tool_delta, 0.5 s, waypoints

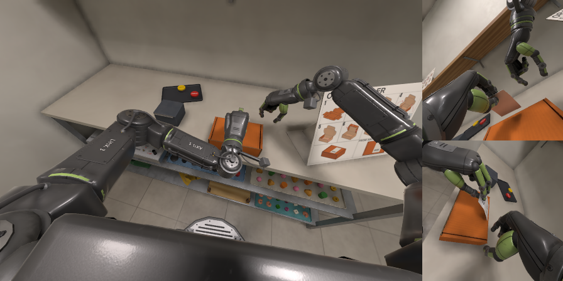R 236 410 417, 0 100 1, -84 0 55, 24, tips 15 19 124, 15 74 125, 6 44 75, -10 40 66, -21 39 60. L 118 393 395, 20 55 81, -13 84 -53, 0, tips 15 -40 124, 24 -51 125, 6 -52 125, -10 -42 56, -22 -42 51. Base. Head 8 54. Camera 1413, 0 81 59, 100 0 0

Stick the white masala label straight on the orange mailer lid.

R500501500500500500501t500500500i500500500m500500500r500501501l501500500 L517503500500500500500t501493497i499504498m500504498r500500500l501500500 B500500500
